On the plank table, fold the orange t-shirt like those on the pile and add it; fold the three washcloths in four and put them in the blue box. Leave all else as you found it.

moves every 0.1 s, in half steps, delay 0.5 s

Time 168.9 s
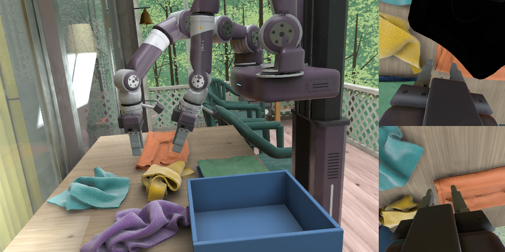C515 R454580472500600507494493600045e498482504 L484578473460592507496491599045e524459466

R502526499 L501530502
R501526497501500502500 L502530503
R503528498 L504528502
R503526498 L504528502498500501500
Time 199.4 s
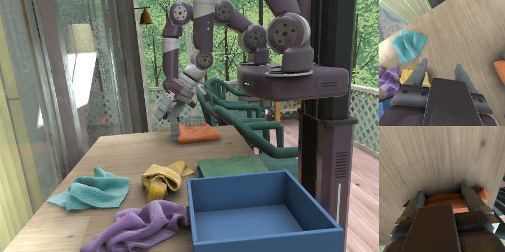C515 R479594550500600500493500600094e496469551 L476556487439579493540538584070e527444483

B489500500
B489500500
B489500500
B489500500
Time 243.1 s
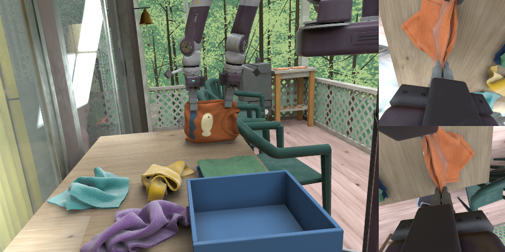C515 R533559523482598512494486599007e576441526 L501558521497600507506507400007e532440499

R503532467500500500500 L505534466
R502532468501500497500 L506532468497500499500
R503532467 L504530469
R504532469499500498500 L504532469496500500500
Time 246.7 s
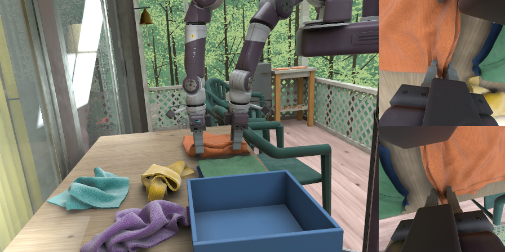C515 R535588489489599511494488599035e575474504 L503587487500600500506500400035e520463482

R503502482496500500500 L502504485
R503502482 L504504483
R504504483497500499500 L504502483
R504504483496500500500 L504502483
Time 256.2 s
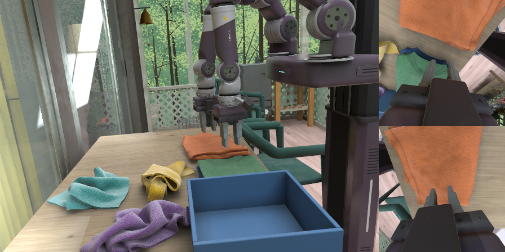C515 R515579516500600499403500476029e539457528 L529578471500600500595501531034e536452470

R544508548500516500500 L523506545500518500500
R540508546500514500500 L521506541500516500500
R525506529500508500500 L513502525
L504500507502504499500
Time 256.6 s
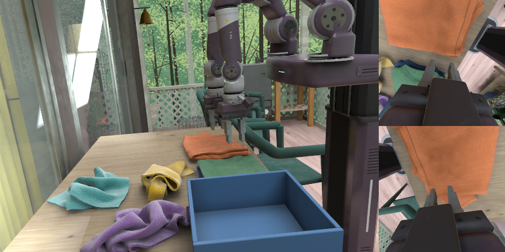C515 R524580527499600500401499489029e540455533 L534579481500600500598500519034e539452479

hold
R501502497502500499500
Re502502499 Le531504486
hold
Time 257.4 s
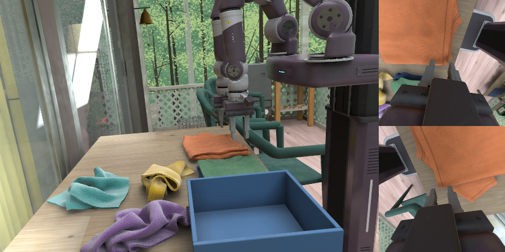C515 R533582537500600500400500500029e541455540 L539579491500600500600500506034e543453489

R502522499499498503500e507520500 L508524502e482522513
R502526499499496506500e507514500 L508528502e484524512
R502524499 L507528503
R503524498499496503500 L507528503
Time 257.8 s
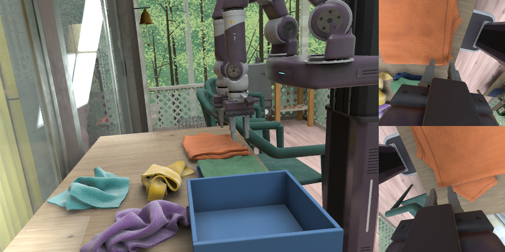C515 R533582537500600500400500500029e543456541 L539579491500600500600500506034e546453487

R503524498499496503500 L507528503501498502500
R502524499500498504500 L508526502
R502522499500498504500 L507524500
R502514499499498503500 L504516500
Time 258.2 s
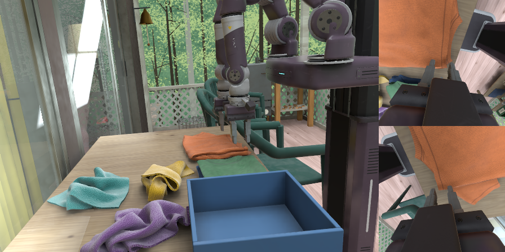C515 R533586537498600499400498498029e544459541 L540584491500600500600500506034e544457489

R502506499e552512520
Re551508518
Re551508518
Re551508518 L500502500
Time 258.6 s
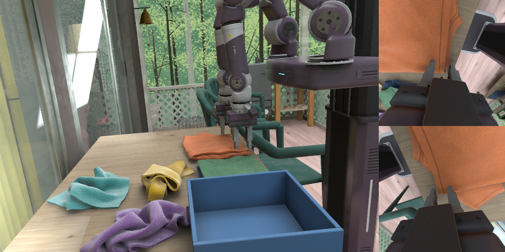C515 R534591537496600499400496496029e543464540 L541590492500600500600500507034e542462491

Re551508518
Re551508518 L500502500
Re551508518 L500502500
Re551508518
Re551508518
Re551508518 L500502500
Re551508518
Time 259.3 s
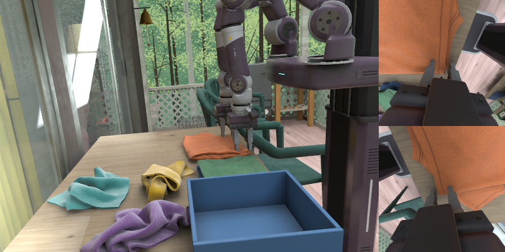C515 R534592537495600499400495496029e543465540 L541591492500600500600500507034e542464491

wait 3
R500504500 L502504499
hold
R502504499 L500504500
R502504499 L500504500
hold
R500504500500500500496 L500504500500500500496
R498504501 L498504501
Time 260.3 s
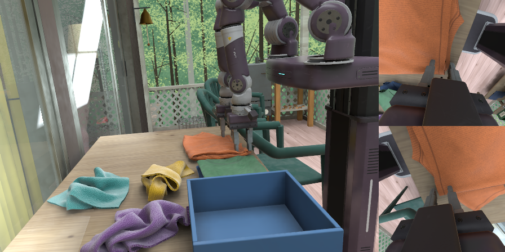C515 R534592537495600499400495496029e542466540 L541591492500600500600500507034e542465491

R497504499500500500493 L497502499500500500496
R497502499 L497502499
R497502499500500500495 L497504499500500500494
R497504499 L497504499
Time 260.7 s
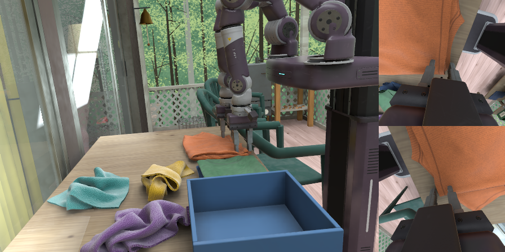C515 R534593536495600499400495496029e542466539 L541591492500600500600500507034e542465491

R497504499500500500496 L497504499500500500496
R497504499 L496502500
R497504499500500500497 L497502499500500500495
R497504499 L497504499
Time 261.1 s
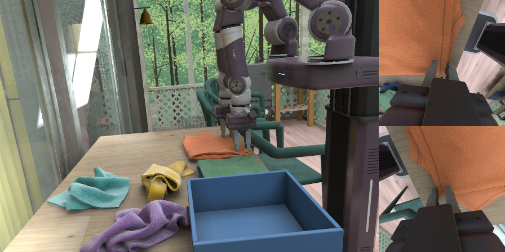C515 R533593536495600499400495496022e542466539 L540591492500600500600500507026e541465491

R498502501500500500497 L497504499500500500497
R498502501 L496504500
R497504499500500500497 L496504500500500500497
R497504499 L494502499
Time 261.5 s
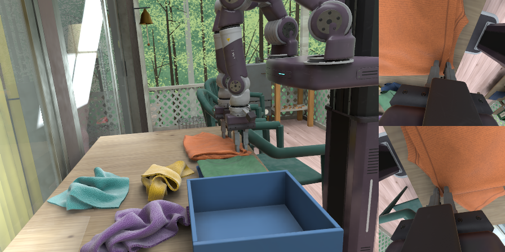C515 R532594536495600499400495496013e542467539 L540592492500600500600500507017e541465491

R497504499
R496504500 L496504500
L496504500
hold
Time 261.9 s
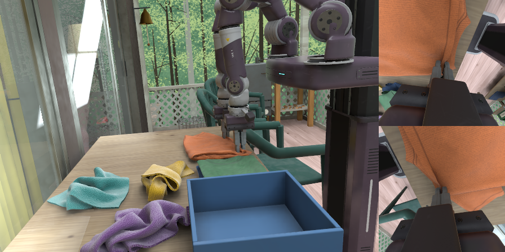C515 R532594536495600499400495496005e541467540 L539592492500600500600500507009e541465491

hold
hold
hold
hold
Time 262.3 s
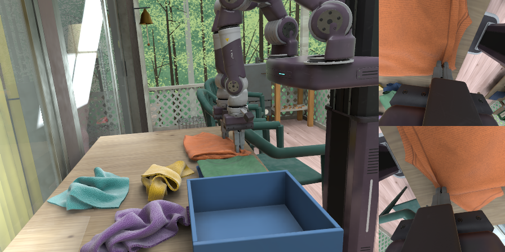C515 R531594536495600499400495496003e541467540 L538592491500600500600500507005e540465490

R497492499 L497494499
R494482499501498497500 L494484499
R494478499 L494480499500502500500
R494476499501500497500 L496478500
R497476499 L496478500
R496476500501500497500 L496480500
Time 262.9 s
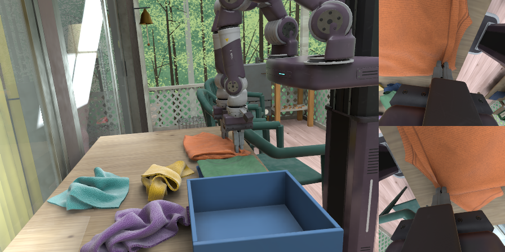C515 R531593536495600499400495496003e541467540 L538592491500600500600500507005e540465490

R496478500e512482504 L497480499
R494476499501500497500e518482506 L497480499
R497476499 L494478499
R497478499501498497500 L494480499
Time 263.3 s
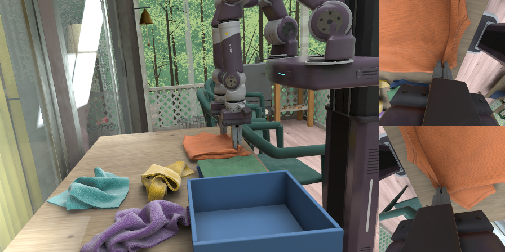C515 R529588536497600499400497495003e542463540 L536587491500600500600500506005e542461489

L497490499
R500498500502500499500
R500500500
hold
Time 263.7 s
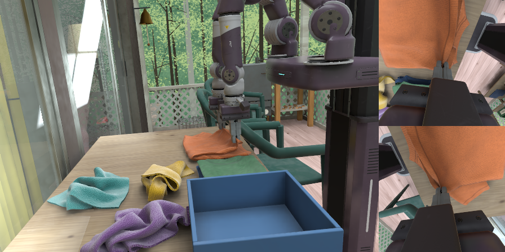C515 R528582536499600499400499495003e545458542 L535582491500600500600500507005e543457488

R499498498 L500498500
R492486498 L492484498
R482470497 L482468497
R476462496 L478462495
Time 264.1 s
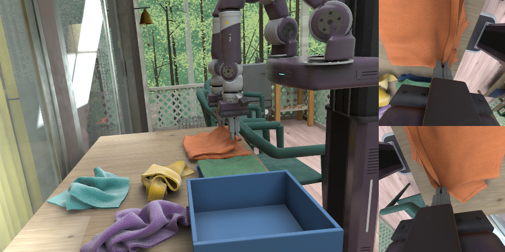C515 R528580536500600500400500495003e546456542 L534580491500600500600500507005e544454487

R476462496 L478462495499500498500
R477462498 L476460496
R476462496 L476462496
R474468495 L474468495
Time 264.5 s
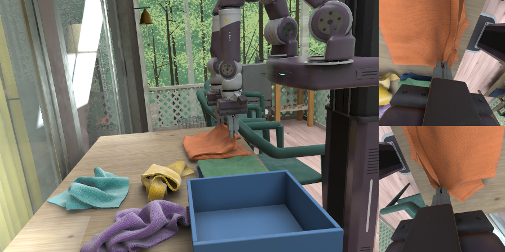C515 R526578536499600500400499495003e546454542 L533577491500600500600500506005e544452486

R472476496 L471476495
R470478497 L469480496
R472478496 L467478497
R471478495 L469478496
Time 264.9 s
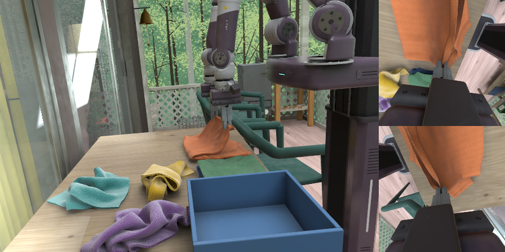C515 R521569535500600500400500495003e548449543 L527568490500600500600500506005e547445483

R471478495 L469478496
R469478496 L471478495
R472480496 L472480496
R485488498 L485488498
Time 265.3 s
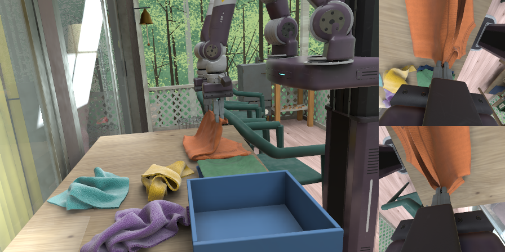C515 R514563534500600500400500495003e549446544 L521562489500600500600500506005e548442480

hold
L500500500
hold
hold
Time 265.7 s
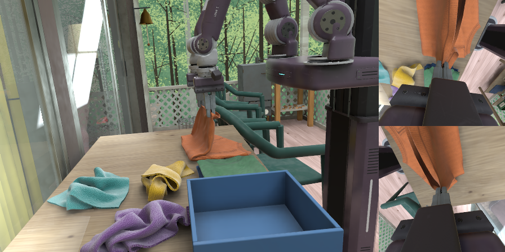C515 R507557533500600500400500495003e548444544 L514557488500600500600500506005e548440478

B501500500
B508500500
B521501501
R496502500499500498500 B535501501
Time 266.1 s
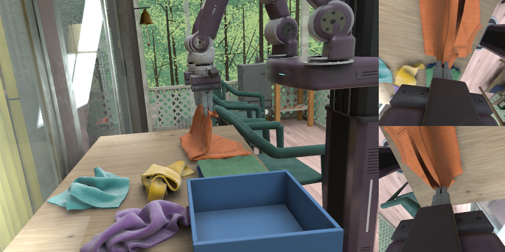C515 R506556533500600500400500495003e547444544 L513555488500600500600500506005e548440478

B545501501
B552501501
B555501500
B554501500
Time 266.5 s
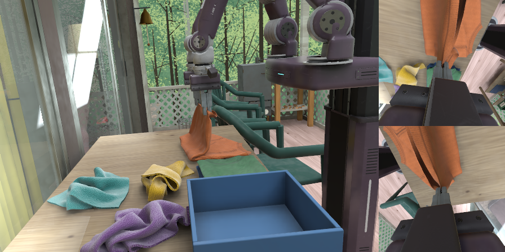C515 R505556533499600500400499495003e546444544 L511555488500600500600500506005e546440478

B548502501
B541501501
B529501500
B515500500
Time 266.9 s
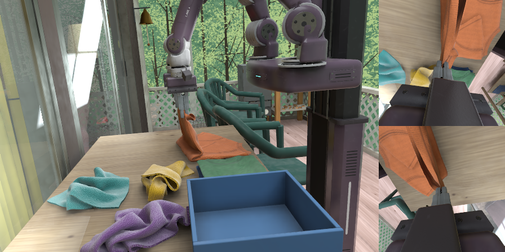C515 R483556531500600500400500494003e528444543 L490556485500600500600500507005e528440476

R507500500
hold
hold
hold
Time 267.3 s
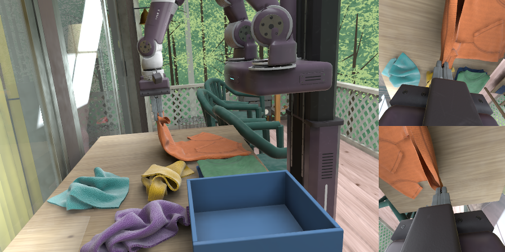C515 R463556529500600500400500494003e507444541 L470556483501600500600499507005e507440474

hold
hold
hold
hold
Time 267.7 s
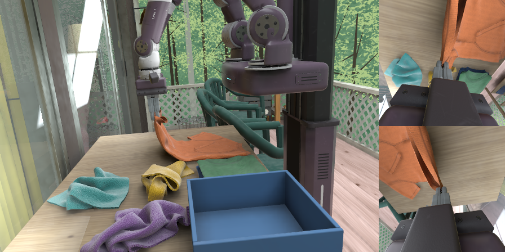C515 R462556529500600500400500494003e503444541 L469555484500600500600500507005e504440474

R499504498e491496496 L499504498e489498502
R487514498501500497500 L489514497501500497500
R476524496501498497500 L476524496501498494500
R470530493500498496500 L470530493500498493500
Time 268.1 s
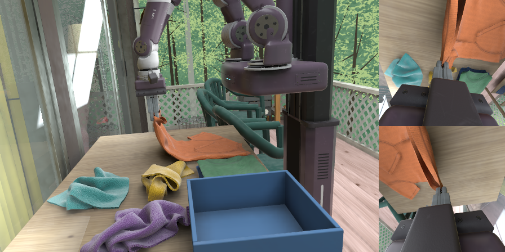C515 R462556529500600500400500494003e503444541 L468556483500600500600500507005e504440474

R468528494500498496500 L469528491501498494500
R471528495501498497500 L470530493501498494500
R471528495501498497500 L471530495500498496500
R470528493501498497500 L472530493500498496500
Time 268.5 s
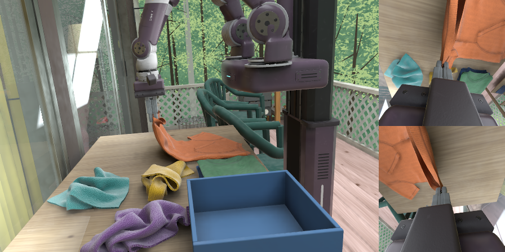C515 R460558529502600500400502494003e500444540 L467557483502600500600498507005e501440474

R471528495499498498500 L472528493501498494500
R476530496498498497500 L475528494501498494500
R481530495500498496500 L482530494500498496500
R483530496501498497500 L483530496499498498500
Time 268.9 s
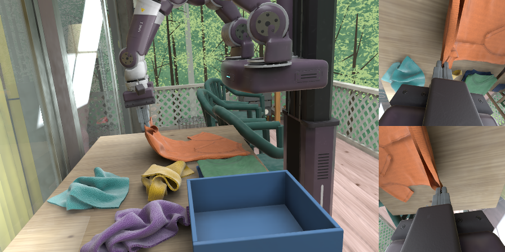C515 R453564527505600501400505493003e493452539 L459564482507600500599493509005e494448473

R483528496501498497500 L485528495501498497500
R483530496 L485528495501498497500
R483530496500500496500 L483528496501500497500
R483530496500498496500 L483530496500500496500
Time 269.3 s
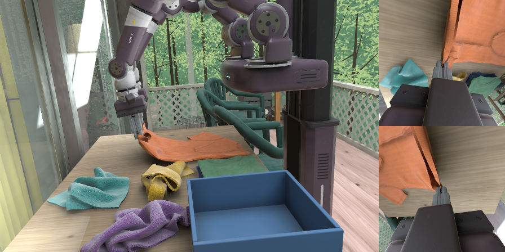C515 R447571526509600500401509491003e487460538 L454570480512599501599488510005e488457472

R483530496501498497500 L486530497500498496500
R486534497501498497500 L486532497501498497500
R488538496500498496500 L486534497501500497500
R488538496 L489536497501500497500
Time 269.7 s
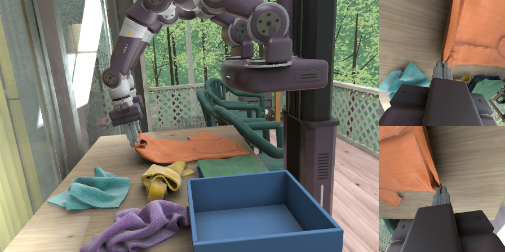C515 R443577525512599501401512490003e483469537 L450576479515599501598485511005e485465472

R489536497499498498500 L489534497501500497500
R494522499499498498500e490526499 L494522499
Re493506500
R503502501
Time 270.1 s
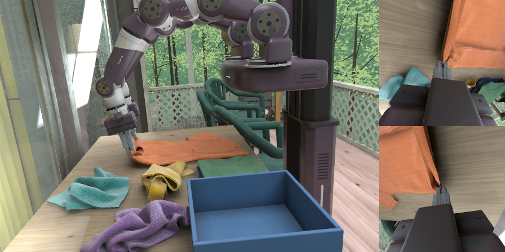C515 R439584525515599502402515489003e480478536 L446583478519598501597481512005e481474471

hold
hold
hold
hold
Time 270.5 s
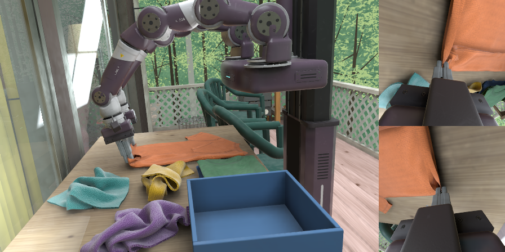C515 R437590524518598501402518488003e477487536 L444588478521598502597479512005e479482470

hold
L502500499
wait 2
L503500501
R500496500499500503515 L501498502499500503513
R502490499499500506500 L501492502498500508500
R503488498500500507517 L500488504498500513525
R501486497499500510500 L502488503499500514500
